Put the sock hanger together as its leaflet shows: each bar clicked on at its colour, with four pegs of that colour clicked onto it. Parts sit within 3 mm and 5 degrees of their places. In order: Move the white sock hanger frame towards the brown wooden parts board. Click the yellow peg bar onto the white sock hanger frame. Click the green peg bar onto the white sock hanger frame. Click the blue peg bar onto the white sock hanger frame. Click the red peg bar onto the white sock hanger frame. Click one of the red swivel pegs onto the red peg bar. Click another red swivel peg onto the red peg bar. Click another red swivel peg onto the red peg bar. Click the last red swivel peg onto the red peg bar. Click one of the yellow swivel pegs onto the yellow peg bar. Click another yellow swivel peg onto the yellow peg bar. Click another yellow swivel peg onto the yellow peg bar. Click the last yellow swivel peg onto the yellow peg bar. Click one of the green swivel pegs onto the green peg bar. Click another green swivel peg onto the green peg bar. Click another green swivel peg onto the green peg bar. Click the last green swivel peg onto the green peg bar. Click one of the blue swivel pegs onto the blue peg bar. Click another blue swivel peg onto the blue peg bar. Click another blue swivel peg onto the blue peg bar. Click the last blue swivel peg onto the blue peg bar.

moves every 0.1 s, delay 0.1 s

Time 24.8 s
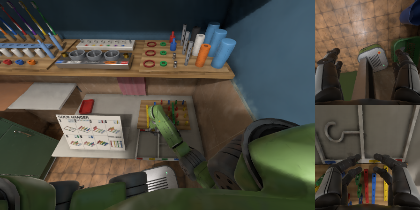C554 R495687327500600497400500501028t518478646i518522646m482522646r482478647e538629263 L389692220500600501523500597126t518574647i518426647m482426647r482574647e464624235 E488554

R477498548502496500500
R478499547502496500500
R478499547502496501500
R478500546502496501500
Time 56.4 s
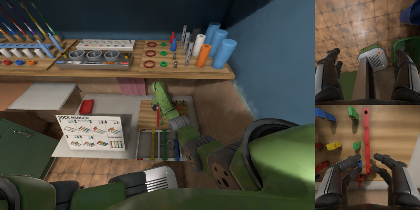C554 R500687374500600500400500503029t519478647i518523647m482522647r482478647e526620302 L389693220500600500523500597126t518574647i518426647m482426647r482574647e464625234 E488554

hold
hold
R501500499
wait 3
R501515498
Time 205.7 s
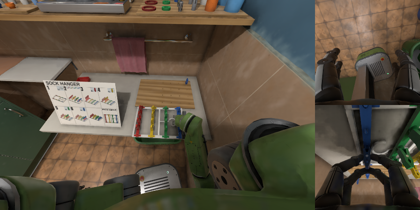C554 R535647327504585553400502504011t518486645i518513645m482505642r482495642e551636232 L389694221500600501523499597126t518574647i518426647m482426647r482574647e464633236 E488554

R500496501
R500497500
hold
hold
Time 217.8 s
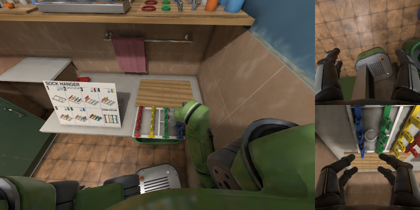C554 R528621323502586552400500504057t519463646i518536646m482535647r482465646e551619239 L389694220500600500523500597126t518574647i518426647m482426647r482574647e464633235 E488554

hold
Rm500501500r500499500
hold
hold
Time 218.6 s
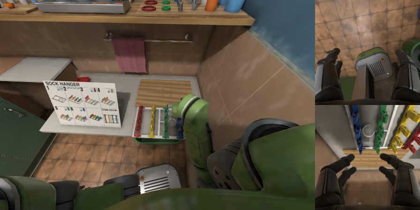C554 R527617325502585552400500504059t519462646i518538646m482538647r482462646e550617242 L389694220500600500523500597126t518574647i518426647m482426647r482574647e464633235 E488554

hold
hold
hold
hold
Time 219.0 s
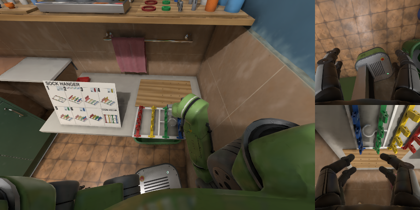C554 R526617325502585552400500504059t519462646i518538646m482538647r482462646e550617242 L389694220500600500523500597126t518574647i518426647m482426647r482574647e464633235 E488554

done
